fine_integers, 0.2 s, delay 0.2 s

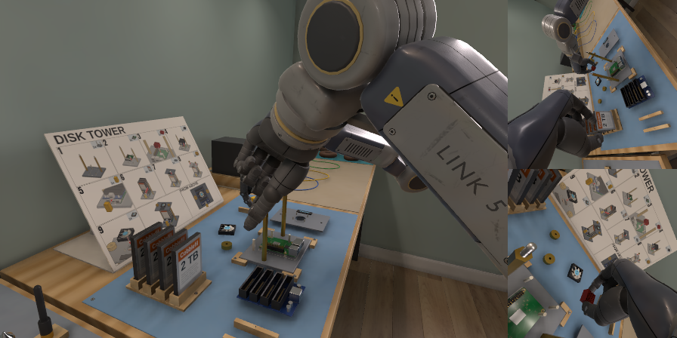R 612 -57 84, 9 -26 -96, 98 19 4, 7, tips 15 31 124, 15 63 125, 7 44 63, -10 41 57, -22 41 52. L 480 246 209, 44 15 -88, -32 95 0, 8, tips 16 -30 124, 15 -63 126, 7 -43 74, -10 -40 66, -22 -39 60. Base. Camera 339 552 362, 41 -87 -27, -90 -43 2
61226,-5732,8392,18489,22306,-2165,701,1490,3142,12415,1547,6277,12528,680,4409,6303,-1018,4117,5677,-2160,4106,5157,47986,24579,20856,-4248,26243,1071,836,1558,-3005,12424,1511,-6332,12560,657,-4349,7400,-1012,-3998,6623,-2154,-3873,5987,0,0,0

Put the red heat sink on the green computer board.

54811,-820,6484,19717,21354,-2443,0,1601,4812,11914,1816,4599,11939,678,4482,6235,-1006,4358,5540,-2139,4155,5092,48007,24595,20844,-4246,26243,1072,818,1548,-3037,12416,1501,-6379,12564,648,-4375,7474,-1019,-4002,6628,-2128,-3872,5995,0,2,2
